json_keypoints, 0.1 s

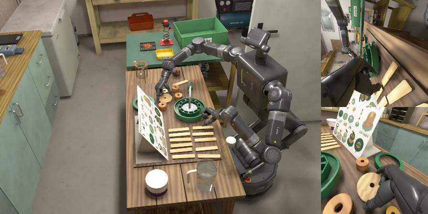R 551 -281 33, -11 43 -90, 97 25 0, 65, tips 15 -8 123, 15 100 124, 6 43 74, -10 40 66, -22 39 59. L 426 68 70, 64 -20 -74, 30 95 0, 16, tips 15 -25 125, 15 -69 125, 6 -44 74, -10 -41 66, -22 -39 60. Base. Camera 1033 1177 1286, -22 -72 -66, -95 32 -4
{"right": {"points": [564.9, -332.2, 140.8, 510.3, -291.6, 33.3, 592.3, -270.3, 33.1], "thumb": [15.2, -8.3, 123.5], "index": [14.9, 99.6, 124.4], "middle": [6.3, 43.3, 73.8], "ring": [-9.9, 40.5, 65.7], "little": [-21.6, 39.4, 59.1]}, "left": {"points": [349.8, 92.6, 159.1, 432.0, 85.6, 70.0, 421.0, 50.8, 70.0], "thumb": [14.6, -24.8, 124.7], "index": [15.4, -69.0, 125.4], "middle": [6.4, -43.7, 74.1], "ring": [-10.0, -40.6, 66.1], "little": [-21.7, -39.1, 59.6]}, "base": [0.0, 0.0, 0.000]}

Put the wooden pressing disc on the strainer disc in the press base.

{"right": {"points": [564.8, -332.3, 141.0, 518.2, -289.5, 33.4, 584.5, -272.3, 33.3], "thumb": [15.2, 13.8, 126.6], "index": [15.9, 79.2, 127.4], "middle": [6.3, 43.3, 70.8], "ring": [-9.9, 40.5, 62.7], "little": [-20.6, 39.4, 57.1]}, "left": {"points": [350.1, 92.5, 159.0, 432.1, 85.3, 69.9, 421.2, 50.9, 69.9], "thumb": [14.7, -24.7, 124.7], "index": [14.6, -68.9, 126.0], "middle": [6.3, -43.6, 74.2], "ring": [-10.0, -40.6, 66.2], "little": [-21.5, -39.1, 59.7]}, "base": [-0.1, 0.1, 0.000]}
